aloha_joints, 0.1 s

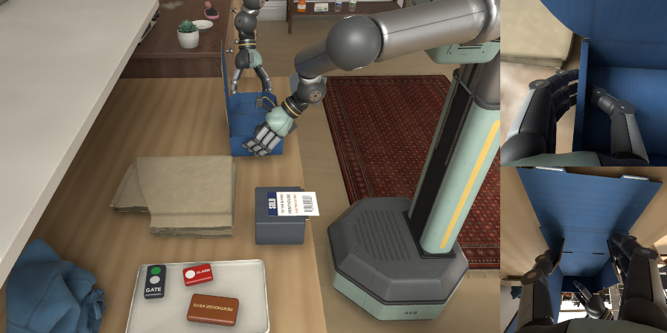R joints 98 34 -126 83 -36 29 -45, 603 -127 46, -5 47 -88, -98 -20 -5, 90, tips 0 -56 150, 23 52 150, 0 52 151, -23 62 150. L joints 91 26 -123 110 -59 -55 -97, 601 157 35, 70 10 -71, 7 -100 -7, 3, tips 0 10 143, 23 -12 146, 0 -11 145, -23 -11 145. Torso joints 726. Base. Camera 601 1086 721, 0 -77 -64, -100 1 -1
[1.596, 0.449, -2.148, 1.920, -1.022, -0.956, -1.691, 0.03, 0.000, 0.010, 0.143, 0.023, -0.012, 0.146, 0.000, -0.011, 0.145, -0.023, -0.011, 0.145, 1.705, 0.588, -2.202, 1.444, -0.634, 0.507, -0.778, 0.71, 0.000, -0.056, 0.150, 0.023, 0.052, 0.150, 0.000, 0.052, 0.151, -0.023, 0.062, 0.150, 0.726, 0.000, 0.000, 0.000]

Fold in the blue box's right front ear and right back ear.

[1.593, 0.446, -2.151, 1.916, -1.018, -0.955, -1.695, 0.00, 0.000, -0.009, 0.132, 0.023, 0.000, 0.141, 0.000, 0.002, 0.140, -0.023, 0.000, 0.140, 1.714, 0.572, -2.206, 1.444, -0.648, 0.502, -0.775, 0.55, 0.000, -0.043, 0.150, 0.023, 0.046, 0.148, 0.000, 0.043, 0.149, -0.023, 0.054, 0.151, 0.726, 0.000, 0.000, 0.000]
